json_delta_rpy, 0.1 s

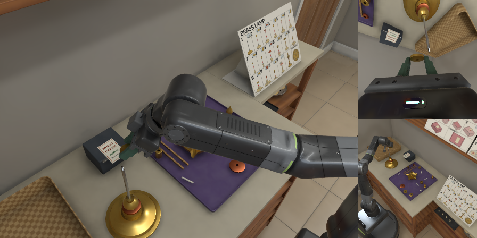R 620 238 298, 52 32 -79, -53 85 0, 37. Base. Camera 265 489 835, 43 -54 -72, -78 -63 1

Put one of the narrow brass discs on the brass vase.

{"arm": {"position": {"x": -3.0, "y": 8.6, "z": 0.2}, "grip": 0.25}}
